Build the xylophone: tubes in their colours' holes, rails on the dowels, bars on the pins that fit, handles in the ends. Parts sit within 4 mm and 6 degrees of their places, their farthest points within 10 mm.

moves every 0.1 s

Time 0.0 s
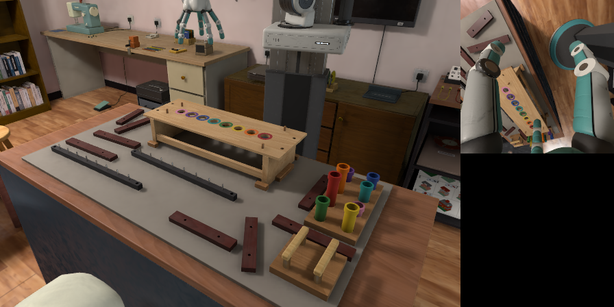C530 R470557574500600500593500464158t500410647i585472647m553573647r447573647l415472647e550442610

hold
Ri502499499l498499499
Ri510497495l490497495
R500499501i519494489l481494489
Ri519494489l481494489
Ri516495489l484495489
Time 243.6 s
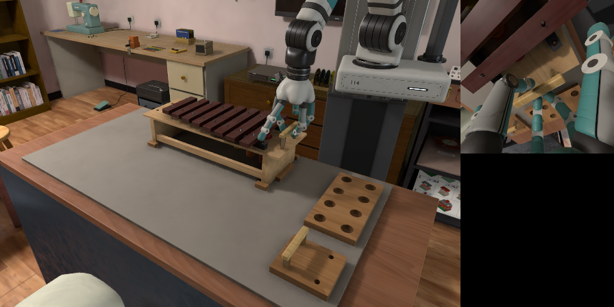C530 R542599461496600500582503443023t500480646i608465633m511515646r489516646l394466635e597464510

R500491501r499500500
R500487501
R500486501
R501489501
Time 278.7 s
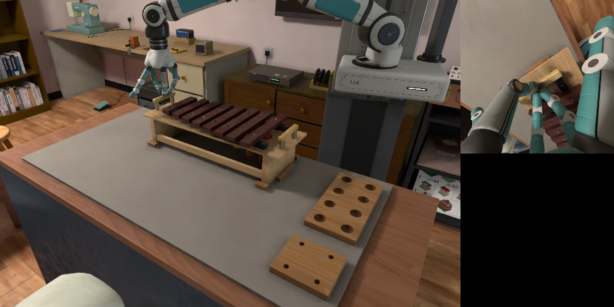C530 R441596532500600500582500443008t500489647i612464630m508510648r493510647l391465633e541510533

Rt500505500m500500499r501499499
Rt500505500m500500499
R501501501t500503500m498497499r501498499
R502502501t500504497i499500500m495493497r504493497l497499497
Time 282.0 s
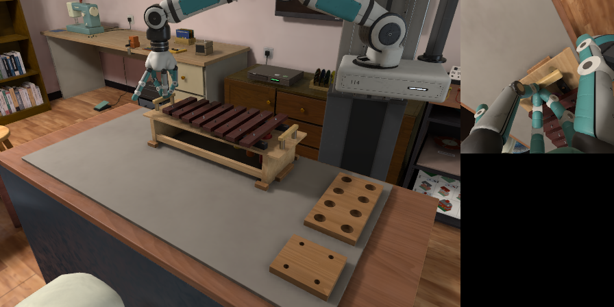C530 R441597532498600500582501443005t500492646i594470642m506510648r494510647l398466638e541511532

R501505500t500525481i497501501r515478482
R501502501i498501501m485477481
R501501501t500526480i498500501m484477480r516477481l502500501
hold
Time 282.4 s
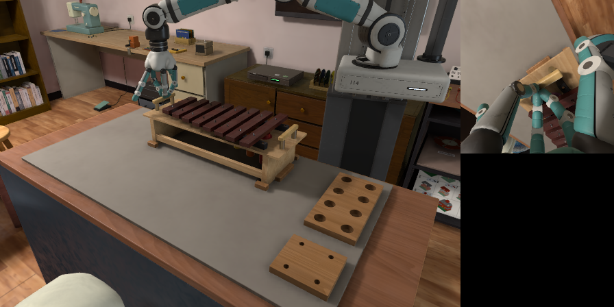C530 R441597532500600499582500443005t500492646i592470644m506510647r494510647l400467640e541511533

Rt500527479i498501501m484476479r516477480l501500501
Ri498501501l503501502
R502498500t500522483i501500500m487480483r513480483l501501501
R502493500t500502494i509497495m499497495r501497495l495499496
R502481500t500480500i517494490m511514498r489513500l492498494
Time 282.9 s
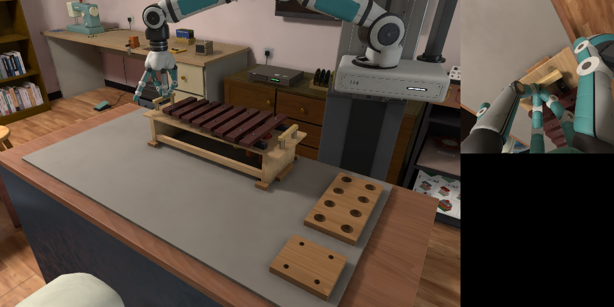C530 R441597532500600499582500443004t500491646i592470644m506509647r494509647l401468640e541511533

R503467499t500472501i516495489m514519500r487518500l487496489
R508462495i512496491m512518502r485523502l491497492
R514464491t500484502i506498494m510514502l493497494
R515471491i508497493
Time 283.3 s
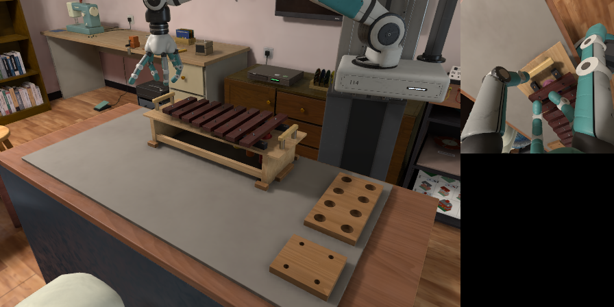C530 R444582529500600500582500443052t500464647i606466635m518526646r480528646l389464631e545502532

R512480494t500498500
R507490497r499501500
R503496499i504499496m501501500
Ri502500498
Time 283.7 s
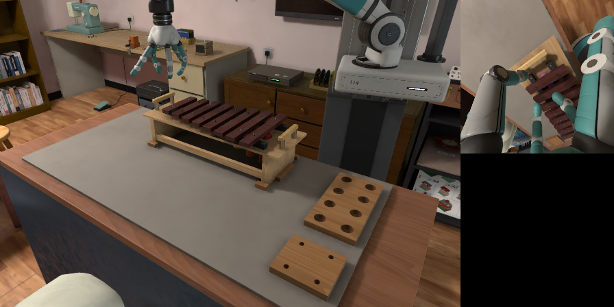C530 R447577528500600500582500443060t500462647i612464630m522531647r478531646l387463629e548497531

hold
R502499500
Ri503499497
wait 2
R500500501t500504500i501499499m498497500r502497500
R500502501t500505500m497495500r503496500
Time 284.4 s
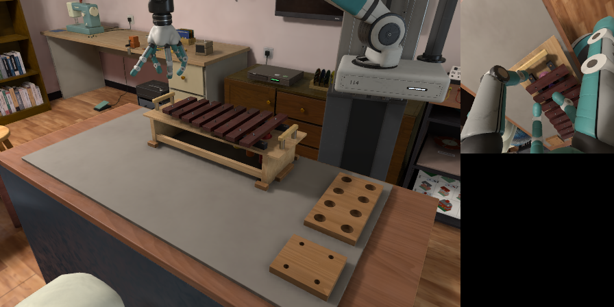C530 R447577528500600500582500443057t500464647i612464630m521530647r478530646l387463629e548498531

R499504502t500505500
R498506503t500505500i501500499m497495500r503496500
R497509504t500505500m497495500r503496500
R496511504t500505500m496495500r503496500
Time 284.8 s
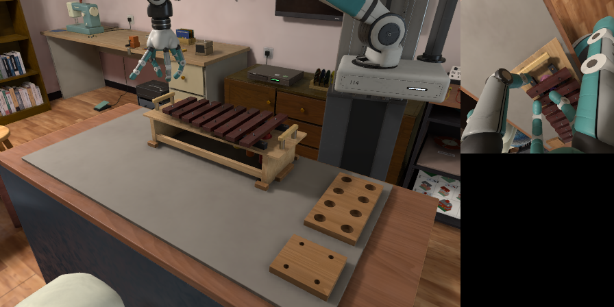C530 R446580529500600500582500443045t500470647i612464630m518524647r482525647l387463629e546500531

R494514505t500505500m496495500r503496500
R493517506t500505500m496495500r503496500
R494517506t500505500m496495500r503496500
R494517505t500505500m496495500r503496500
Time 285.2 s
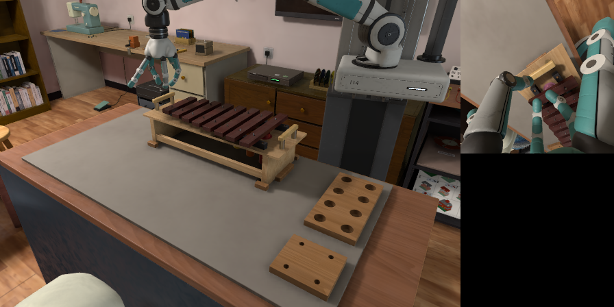C530 R442588531500600500582500443033t500476647i611464631m514519647r485521647l387463629e543506532

R496516504t500505500m496495499r503496500
R498514503t500505500m496495499r503496500
R500511501t500505500m496495500r503496500
R501508500t500505500m497496500r503496500
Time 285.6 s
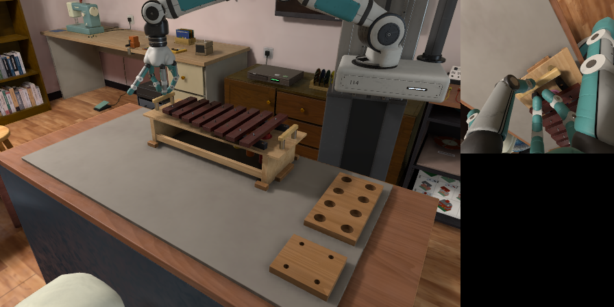C530 R441594532500600500582500443020t500482647i611464631m509513647r488516647l387463629e541510533

R502505500t500505500m497496500r503496500
R501503500t500505500m497495500r503496500
Rt500505500m497495500r503495500
Rt500505500m497495500r503495500
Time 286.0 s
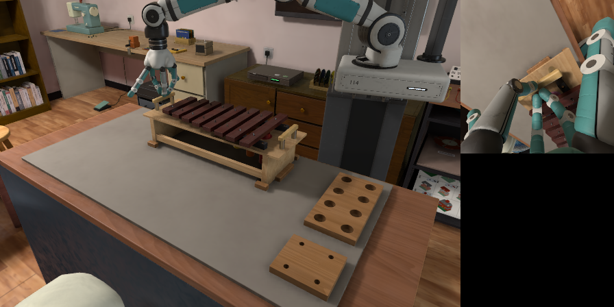C530 R441596532500600500582500443009t500488647i611464631m506508647r491512647l387463629e541511533

Rt500505500m496494502r503495500
Rt500505500m496495502r504495500
Rt500505500r505495499
R502504500t500505499r506494501
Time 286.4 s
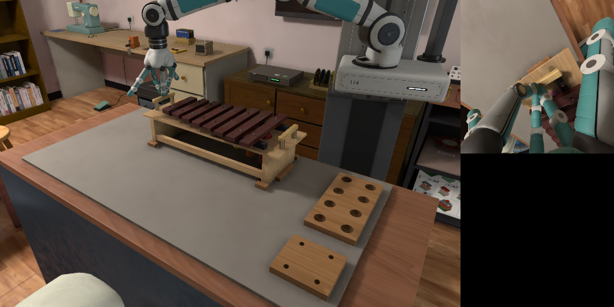C530 R441595532500600500582500443001t500492648i611464631m504504650r492508649l387463629e541511533

R503506500t500504498m496496498r505495499
R503509500t500506497i499500501m496496498r506495496l502501502
R503513500i498501502l503501503
R503516500i497501502m495496497l504502504
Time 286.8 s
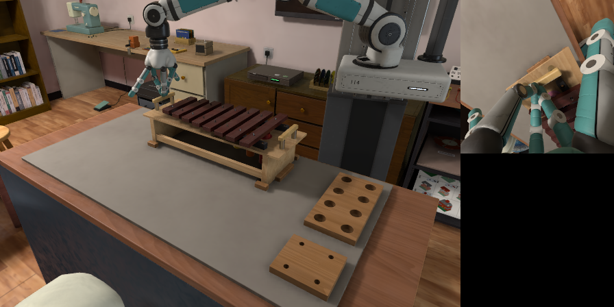C530 R441596532499600499582500443000t500492648i610464632m504502649r493505648l389464631e541511533

R503519500i497501502m496498498r505498496l504502503
R502521499t500506496i498501502l503501503
R502523499t500516490i495501503m490490493r510490492
R503525500t500526481i494502505m484481485r516482484l505501504
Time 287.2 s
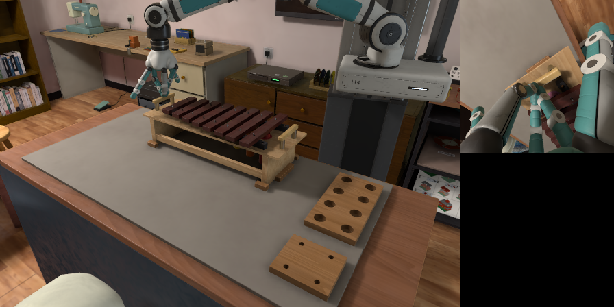C530 R442596531499600500582501443000t500492648i605466635m503501649r492504647l392465634e541511532

R502528500t500532475m480477479r519479479
R502528499i494502504r519481480l506502504
Ri494502504l505502504
Ri494502504l505502503
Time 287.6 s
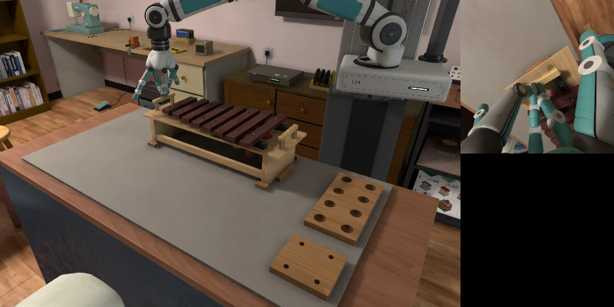C530 R442596531498600500582501443000t500492648i599468640m503500648r493500645l399467639e541511532

Ri494502503l506502504
Rl503501502
Ri496501502l504501502
Ri495501502
Ri496501502l502501501
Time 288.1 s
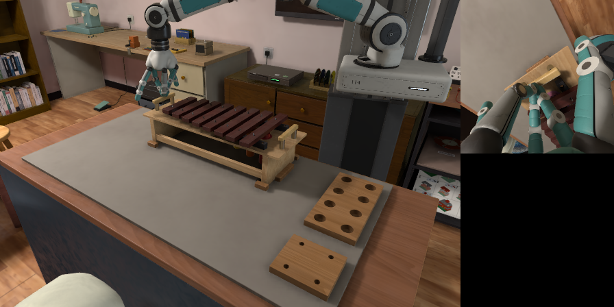C530 R442596531499600500582501443000t500492648i591470644m503500648r493500645l406469643e541511532

R501527500l503501501
R501523500l503501501
R501518500
R501512500l503501501
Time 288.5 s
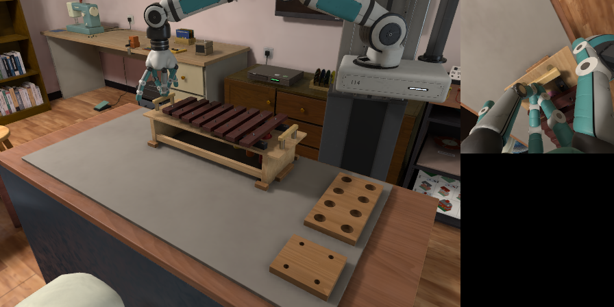C530 R442596531499600500582501443000t500492648i589471645m503501649r493500645l409470644e541511532

R501506500
R501501500l502501501
R501498500m480476479
R501497500
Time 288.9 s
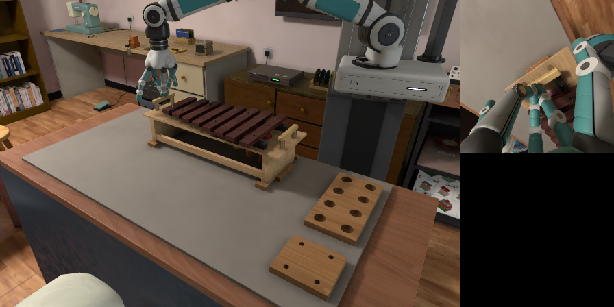C530 R442596531500600500582500443000t500493647i589471645m504502649r493500645l411471645e541510532

R502497500
Rt500527479i497501501m482478481r517486484l503501501
Rt500522484i493503503m486483486r514490488l507502503
Rt500515489m490489491r510495493l507502503
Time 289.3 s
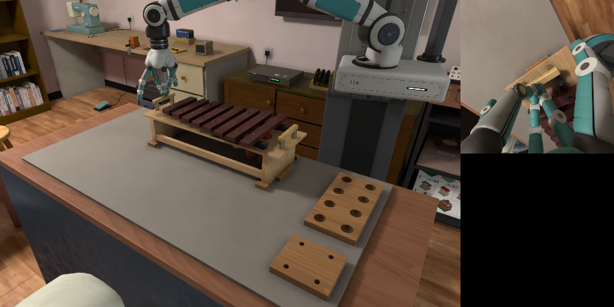C530 R442595531500600500582500443000t500494647i586472646m504503650r493501645l415472646e541509532

Rt500508494i493502503m493495495r507500497l507502503
Rt500502498i497501501m496499499r504503500l503501501
Rt500502498i507498497l493498497
Ri513496494m496498498r504502499l487496494
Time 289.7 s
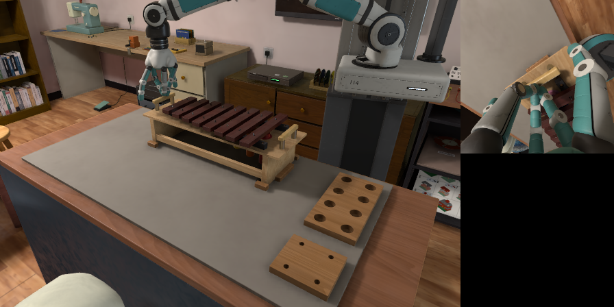C530 R442595531500600500582500443000t500493646i585473647m505505650r493504646l416473647e541509532

Ri515495493l485495493
Ri512496494l488496494
Ri508497496r503501499l492497496
R501498501t500498500i507498495m500503500r500505501l492497495
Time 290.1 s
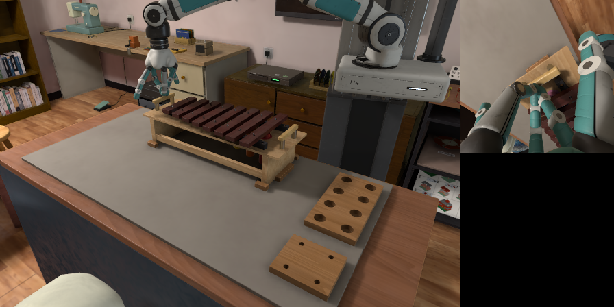C530 R442595531500600500582500443000t500492646i599468640m504504650r492504646l401468640e541509532

R500497501501499500500t500488500i510497492m503507498r495512501l489496492
Rt500482501i510497492m511518498r492516501l489496491
R501499500500500500500t500484500i510497492r493514500l490497491
Rt500491500i506498495m511516499r496509500
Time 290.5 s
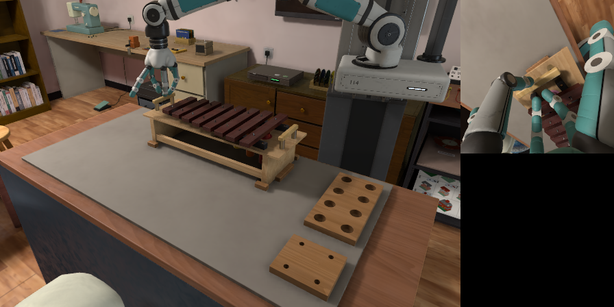C530 R442595532500600500582500443030t500475647i610465632m511517647r485519646l390464631e541510532

Rt500498499i504498497m505507499r499504500
R501500500t500501500r500501500
R501504500r500499500l499500500
R501509500m500499500l500500501
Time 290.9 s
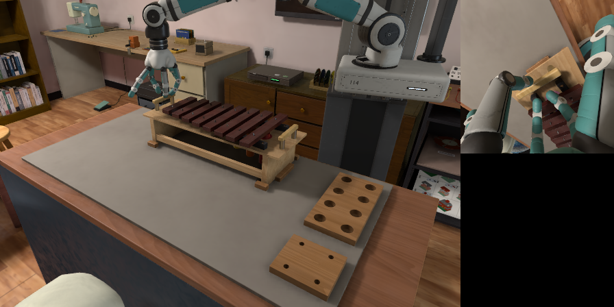C530 R442596532500600500582500443035t500475646i613463629m514521646r485521646l387463628e541510532

R502512500r501499500l500500501
R502510501
R501505501
Rt500501500m500499500r501499500
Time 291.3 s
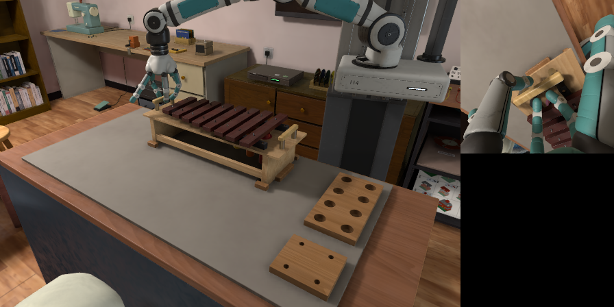C530 R442600532500600500582500443033t500475646i613463629m514520647r486520646l388464630e540512532

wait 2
Rt500503500m498497500r501498500
Rt500505500m497496500r502497500
Rm497496500r502497500
Rt500505500m497496500r503496500
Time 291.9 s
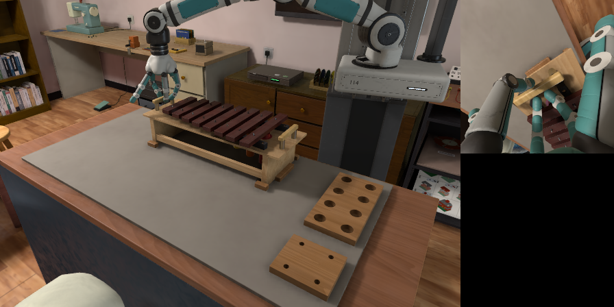C530 R442600532500600500582500443025t500480646i613463629m512516647r487517646l388464630e540512532

Rt500505500m497496500r503496500
Rm497496500
Rm496496500r503496500
Rt500499500m496495500r503496500
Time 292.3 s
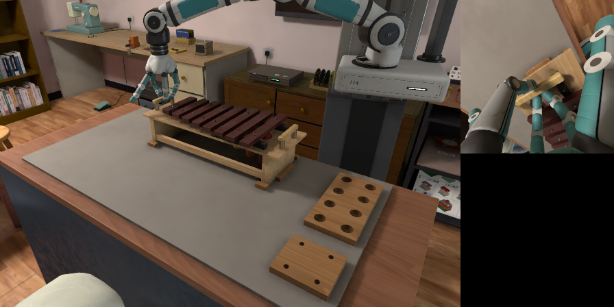C530 R442600532500600500582500443017t500484647i613463629m509513647r490514647l388464630e540512532

Rm500499499r503496500
Rt500506497m497494497r502496498
Rt500518490i497501503m492487491r507489492l501500501
Rt500527482i494502505m486480484r512482485l504501504
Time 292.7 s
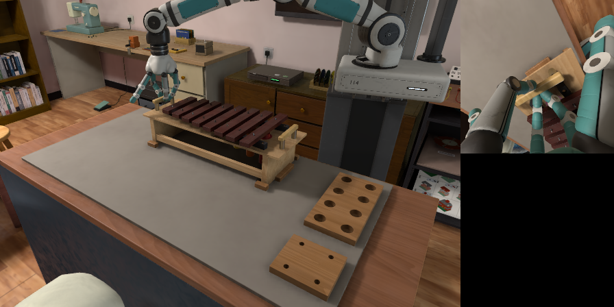C530 R442600532500600500582500443012t500485646i612463630m507511647r493511646l389464631e540512532

R501499500t500529479m486478482r513480483l507502506
Rt500528480i494502505l507503506
Ri494502505l506502505
Ri494502505m488478483l506502504
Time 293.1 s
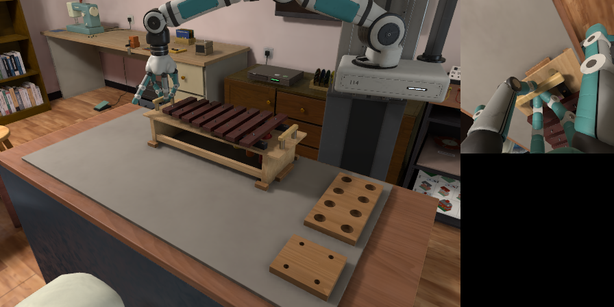C530 R442600532500600500582500443010t500486646i604466636m506511646r494511645l396466637e540512532

Ri494502504r511480484l505501503
Ri494502504
Ri495502503l505502503
R502497500i494502503m489478483l506502504
R502496500
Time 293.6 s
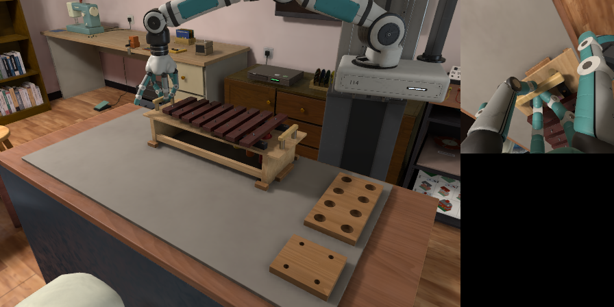C530 R442600532500600500582500443010t500486646i597468641m506511646r494511645l403468641e540512532

R501495500i495502503m489477483r510480484l505502503
Ri495502503l502501501
hold
hold
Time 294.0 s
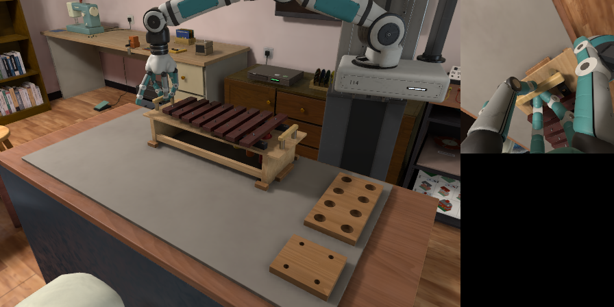C530 R442600532500600500582500443010t500486646i591470645m506511646r494511645l407470644e541512532

Rm490477483r509479484l501500500
hold
Rl502500501
Rl503501501
hold
R502497500
R502494500
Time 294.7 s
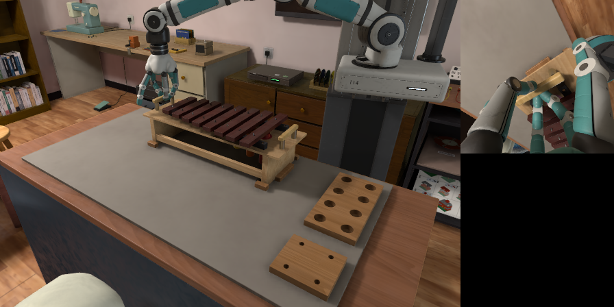C530 R442599532500600500582500443010t500486646i590471645m506511646r493511645l411471645e541511532

R501493500
Rm491476483r508478484
hold
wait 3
R502495501
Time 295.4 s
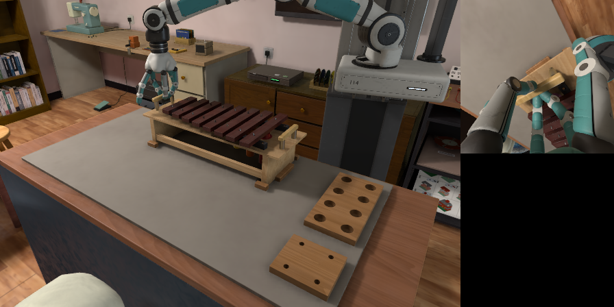C530 R441598531500600500582500443010t500486646i590471645m506511646r493510645l411471645e541511532

R502492501m492476484r508478485
R502488501
R502486501
R502485501
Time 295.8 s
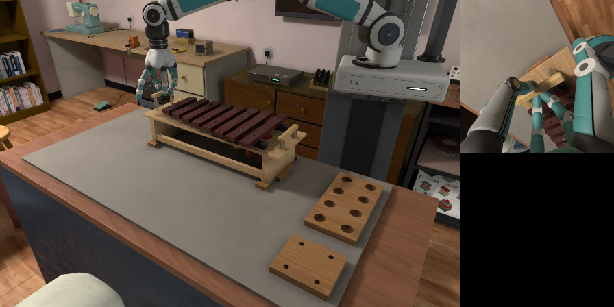C530 R442594532500600500582500443010t500486646i590471645m506510646r493510645l411471645e541509532

R501488500
R501492500m493476484r507478485
R501497500
hold
